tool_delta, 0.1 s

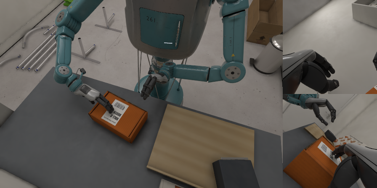R -206 677 356, 29 93 -24, 79 -38 -48, 96, tips 15 -22 117, 21 115 119, 4 115 120. L -1 588 358, -50 28 -82, 15 96 24, 18, tips 15 -31 124, 21 -63 126, 4 -64 125. Base. Camera 1499, -2 85 53, 100 3 0

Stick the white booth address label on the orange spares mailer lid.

R507493510500500500500t500499500i500500500m500501500 L447493498501500500500t500500500i500500499m500500500 B500500500
